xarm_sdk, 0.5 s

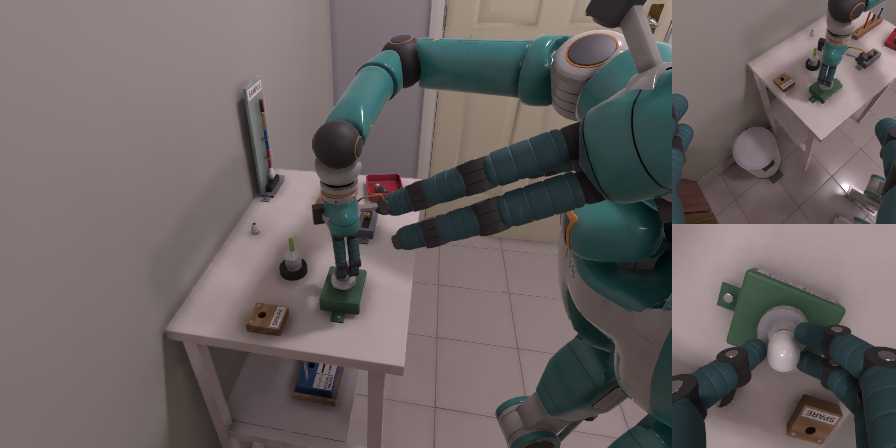R 439 -228 78, -1 0 -100, -7 100 0, 19, tips 0 -21 145, 12 15 146, -12 15 146. L 383 106 424, 43 -67 -61, -87 -48 -10, 126, tips 0 75 145, 12 -74 147, -12 -74 147. Base. Camera 518 350 584, -10 -81 -58, -99 15 -4
right.set_servo_cartesian([439.3, -228.0, 77.8, -179.9, -0.5, -175.9])
right.set_gripper_position(130)
right.move_thumb(0.0, -20.9, 145.3)
right.move_index(11.5, 15.4, 146.2)
right.move_middle(-11.5, 15.5, 146.2)
left.set_servo_cartesian([383.0, 105.6, 423.7, -170.7, -52.0, -68.5])
left.set_gripper_position(850)
left.move_thumb(0.0, 75.1, 145.4)
left.move_index(11.5, -74.1, 146.5)
left.move_middle(-11.5, -74.1, 146.5)
base.move(0.0, 0.0, 0.0)

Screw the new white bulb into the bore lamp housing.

right.set_servo_cartesian([439.2, -228.1, 76.9, -180.2, -0.2, -107.8])
right.set_gripper_position(185)
right.move_thumb(0.0, -22.7, 145.3)
right.move_index(11.5, 21.5, 146.2)
right.move_middle(-11.5, 21.5, 146.2)
left.set_servo_cartesian([382.9, 105.4, 423.7, -170.7, -52.0, -68.5])
